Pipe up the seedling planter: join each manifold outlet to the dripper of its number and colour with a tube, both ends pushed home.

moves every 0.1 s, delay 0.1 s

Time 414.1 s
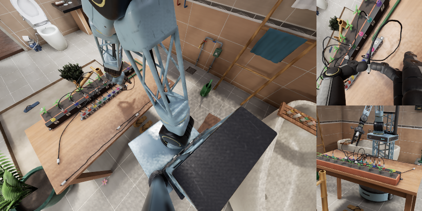C561 R417655392466585541590542489005t500484657i530602674m500512661r470587679e486505308

R500499527510499499500t500511493i500506496m500481488r500505498
R503500532512499499500t500513492m500479487r500504498e500505522
R503500535513499498500t500515490m500476484e494507521
R502501543516498496500t500517489i500499500m500472481e487510524
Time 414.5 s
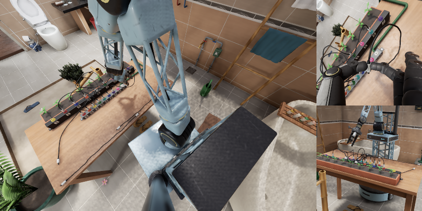C561 R418655403467579552591541496005t500484657i530606671m500512661r470592677e486506316

R504501557520498495500t500519487i500497502m500469477r500501500e481515530
R504502565522498495500t500521485i500496502m500466474r500501500
R504502565523499495500t500523483i500496502m500464470
R505503565523499494500i500498501
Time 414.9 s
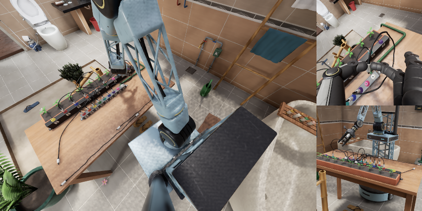C561 R420655427471564571594533509005t500484657i530603673m500512661r470594677e480512327

R505507565522499494500i500497501
R505513563520499494500i500497501
R505519559519499493500
R504530550516499493500i500496501e479546550
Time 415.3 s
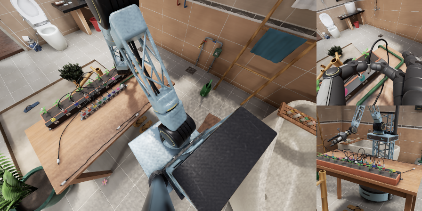C561 R422658454474544586596520518004t500484657i530599675m500512661r470594677e468525344

R503541539513498493500e495549560
R504542527509498494500e502544553
R502536513504498495500e497534533
R499524503e494520515
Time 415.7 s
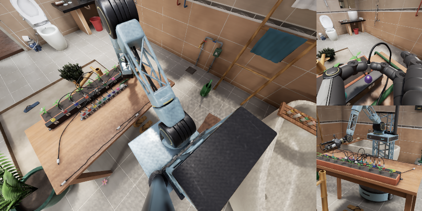C561 R423674469476532591597507523004t500484657i530595676m500512661r470594677e464543364

Re496509505
R501503500t500520486i500497502m500468476r500498501
Rt500518488i500493503m500472480r500494502
Rt500515491i500492503m500474483r500493503
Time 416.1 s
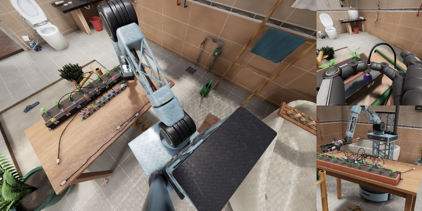C561 R423678470476532591597506524004t500484657i530594676m500512661r470594677e462548369

Rt500512494m500479488r500495502
Ri500501500r500501500
Ri500504499r500504498
R499503501502500501500
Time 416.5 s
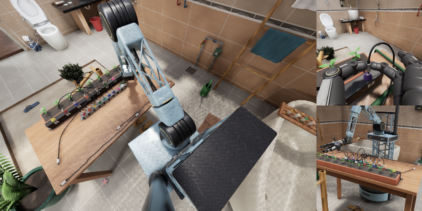C561 R423678469476532591597506524005t500484658i530589678m500511661r470589679e462548369

R498506503505501502500i500503499m500479487r500504498
R498507502504501502500
R499506501
R501503500501500501500
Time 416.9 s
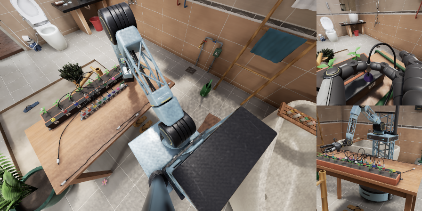C561 R423680470476528593597507523005t500484658i530593677m500511661r470593677e460552370

R501503500
R500504500
R500503500i500502499
R500503500t500514492m500478486r500501500
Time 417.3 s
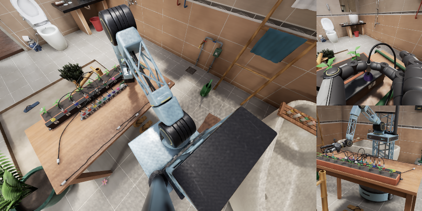C561 R422681470476527593597507523005t500484658i530593677m500511661r470593677e459554371

Rt500516490m500474482
Rt500519488m500471478
Rt500521486m500468475
Rt500523484m500465471
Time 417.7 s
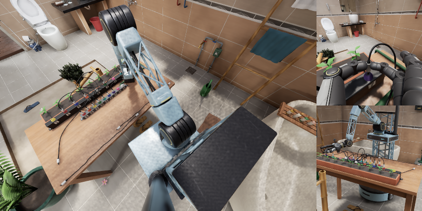C561 R422682470476527593597507523004t500484658i530594676m500511661r470595677e459554372

Rt500525482m500462468
R500502500
R500503500
R500504500
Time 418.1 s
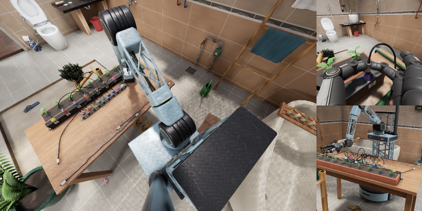C561 R422682470476527593597507523004t500484658i530595676m500512661r470595677e459554372

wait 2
R501503500
R501504499
R501504498
R501505497
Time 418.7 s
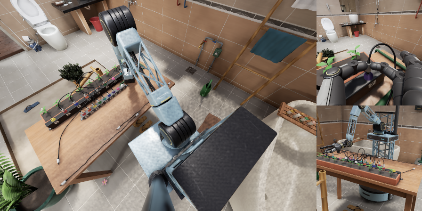C561 R422682470475527593597508523004t500484658i530595676m500511661r470595677e459555372

R501505496
R501506496
R501506497
R501506498
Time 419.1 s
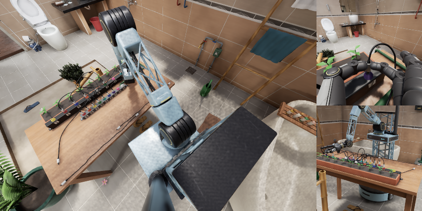C561 R422682470476527593597508523004t500484658i530595676m500511661r470595677e459555372

hold
hold
hold
R501505497
hold
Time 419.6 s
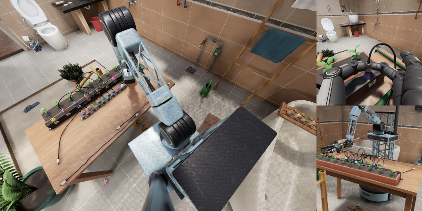C561 R423683470476527593597508523004t500484658i530595676m500511661r470595677e459555372

R501505496
hold
R501505497
hold
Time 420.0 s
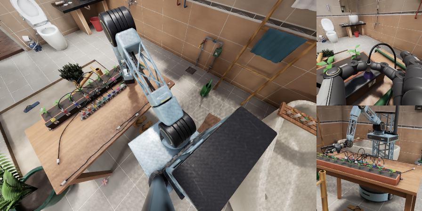C561 R423683470476526593597508523004t500484659i530595676m500511661r470595677e458555372

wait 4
R501503499t500523484i500503499m500465471r500503498
R500500500t500512491i500514492m500480485r500514492
Rt500498498i500524486m500501496r500524486
R500499500t500493500i500522486m500510499r500521487
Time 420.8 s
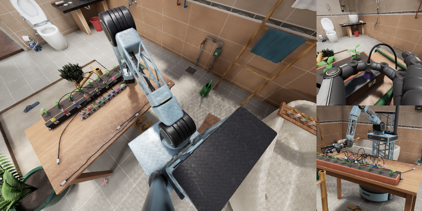C561 R423683470476527593597507523005t500484658i530602673m500511661r470602673e459555372

R500496501500499499500t500492500i500516489m500511499r500516489
R500493501500499497500t500493501i500507493m500510501r500510492
R500492501501499496500t500497500i500505496m500504500
R499493500501499496500i500505496m500500501e501495497
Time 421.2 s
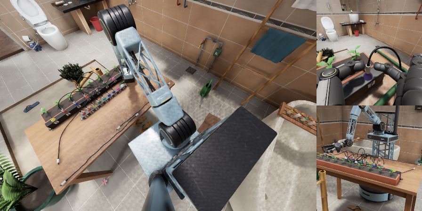C561 R423681470475528593597505524022t500476658i530620661m500522660r470623658e459553371

Rt500501500i500503497m500499500
Ri500504496m500499500
R500500500
Ri500502498
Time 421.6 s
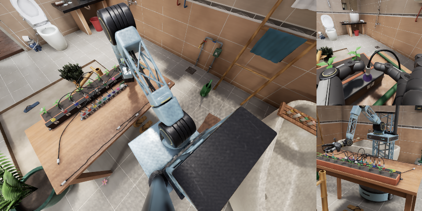C561 R422680470476528593597502525022t500477658i530623658m500522660r470624658e459552370

Rt500501500m500498500
Rt500505500m500495500
hold
R500501500m500495500
Rt500504500m500495500
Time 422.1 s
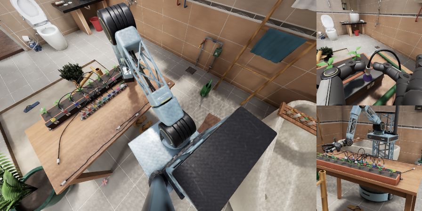C561 R423680470475528593597502525015t500480658i530624657m500518660r470624658e459552370

Rm500495500
Rt500504500m500495500
Rt500504500m500495500
Rt500501500m500495500
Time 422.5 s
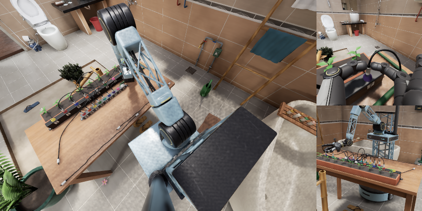C561 R422680470475528593597502525006t500483658i530624657m500512660r470624658e459552370

Rt500503498i500499501m500494497r500501499
Rt500512492i500495504m500481488r500498502
R500500500t500520487i500493506m500471478r500494505
Rt500522484i500492506m500467473r500491507
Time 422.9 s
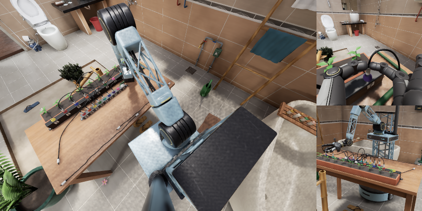C561 R422680470475528593597502525002t500485658i530623658m500510660r470623659e459552370

Rt500524483i500492506m500467472r500490507
Rt500525482i500492506m500466471r500493505
R501500499500500499500i500492505
Ri500492505r500501499
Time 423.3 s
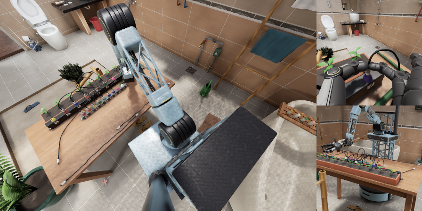C561 R422680470475527593597502525000t500486658i530614665m500508659r470608670e459552370

Ri500492505m500465471
Ri500492505r500502498
R500500497i500492504
R500501494i500491504m500465470
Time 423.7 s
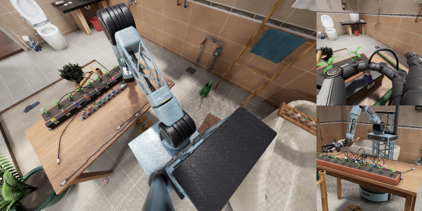C561 R422680470476527593597502525000t500486658i530604671m500508659r470603673e459552370

R500504494
R500507496t500525481i500495503
R500510497
R500512496
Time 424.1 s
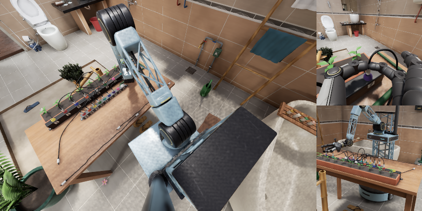C561 R422680469476526593597502525000t500486659i530596675m500508660r470602674e458553370

R501515496
R501517496
R501517496
R501518496
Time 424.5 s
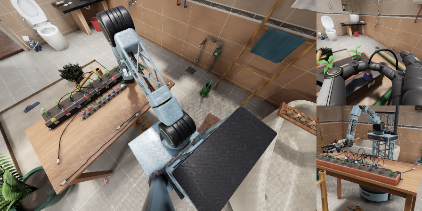C561 R422681470476526593597502525000t500486659i530594677m500508660r470602674e457555371

R500514496
R500509496
R501508496
hold
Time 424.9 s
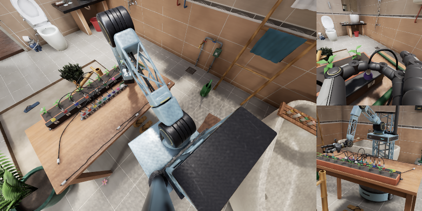C561 R422681469476526593597502525000t500486659i530594677m500508660r470602674e457554371

hold
R500504499
R500500500
R500498500
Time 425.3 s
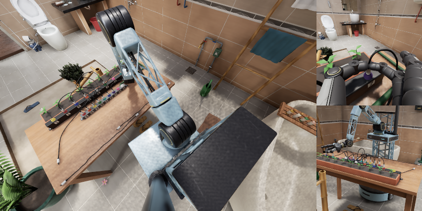C561 R422681469476527593597501525000t500486659i530594677m500508660r470602674e457554370

R500497500
Rt500523483i500498501m500467474r500505497
Rt500521485m500470477
Rt500523483i500499500m500467473
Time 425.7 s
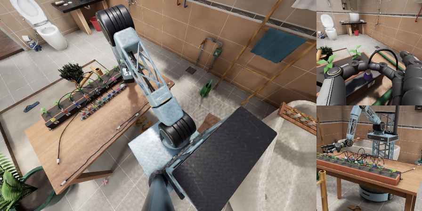C561 R422681469476527593597501525000t500486659i530593677m500508660r470603674e458553369

Rt500525481i500501499m500464470r500504497
hold
Ri500502499m500465470r500504497
Rt500515488i500509496m500477481r500508494
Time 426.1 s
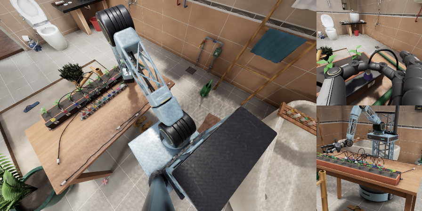C561 R422681469476527593597501525000t500486659i530594676m500508660r470603674e458553370

R501499499t500495497i500520489m500503495r500517488
R501498499t500479500i500528483m500524500
R501497499t500475501m500528501
R501497497t500478503i500513490m500526503r500505496
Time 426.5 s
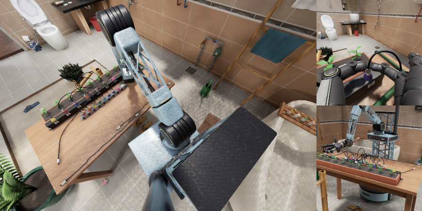C561 R422680469476527593597501525018t500477658i530616664m500519658r470615665e458553370

R501495495t500486501i500506495m500511501r500505496
R503488483499499500500t500491500m500502500r500505496e508484492
R507479469498498499500t500493500e512473483
R511471457497499498500t500495498r500505495e514461471
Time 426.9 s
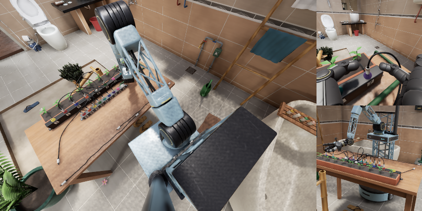C561 R424677465476528593597501525051t500461659i530625657m500535660r470621661e459550368

R515465453496502497500t500500499e515455461
R530468461495508494500t500504499
R546476474493514491500t500505500
R558487483490518490500
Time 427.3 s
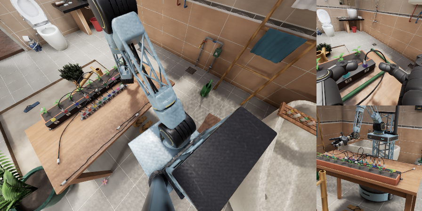C561 R433664449483535592598496519052t500460658i530625657m500535660r470624657e465533354

R562493486487520491500
R564497487485521492500
R563498488484521494500
R560499489483520497500e521483486
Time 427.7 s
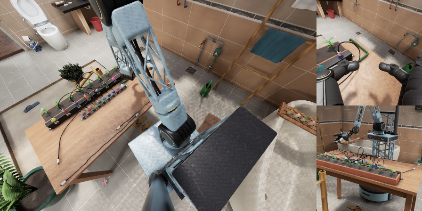C561 R459661443512551585599486494049t500463658i530625657m500535660r470625657e471522341

R557500490483519500500e523485490
R555502491484518502500e523489494
R551505491484517504500
R550507492485517506500
